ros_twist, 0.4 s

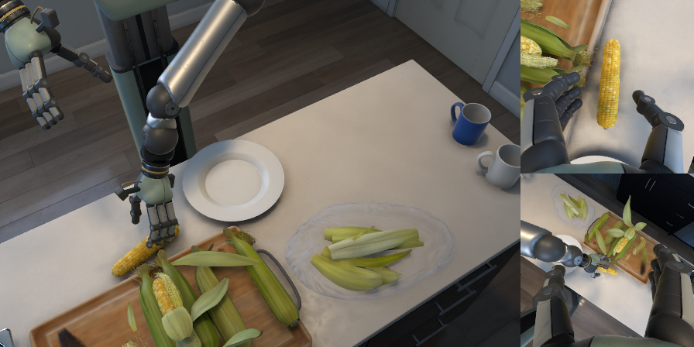R 503 -283 461, 63 28 -72, 57 -80 19, 126, tips 0 -75 145, 23 74 147, 0 74 147, -23 74 147. L 573 -260 82, 28 -42 -86, -95 -24 -19, 77, tips 0 48 145, 23 -47 147, 0 -47 147, -23 -47 147. Camera 1214 -322 1063, -52 30 -80, 51 86 -1

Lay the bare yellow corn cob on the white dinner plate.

right_twist: {linear: {x: 0.000, y: 0.000, z: 0.000}, angular: {x: 0.00, y: 0.00, z: 0.00}}
right_gripper: {position: 0.126}
right_thumb: {thumb_x: 0.000, thumb_y: 0.000, thumb_z: 0.000}
right_index: {index_x: 0.000, index_y: 0.000, index_z: 0.000}
right_middle: {middle_x: 0.000, middle_y: 0.000, middle_z: 0.000}
right_ring: {ring_x: 0.000, ring_y: 0.000, ring_z: 0.000}
left_twist: {linear: {x: -0.002, y: 0.004, z: -0.031}, angular: {x: 0.02, y: -0.01, z: -0.02}}
left_gripper: {position: 0.070}
left_thumb: {thumb_x: 0.000, thumb_y: -0.014, thumb_z: 0.000}
left_index: {index_x: 0.000, index_y: 0.014, index_z: 0.000}
left_middle: {middle_x: 0.000, middle_y: 0.014, middle_z: 0.000}
left_ring: {ring_x: 0.000, ring_y: 0.014, ring_z: 0.000}
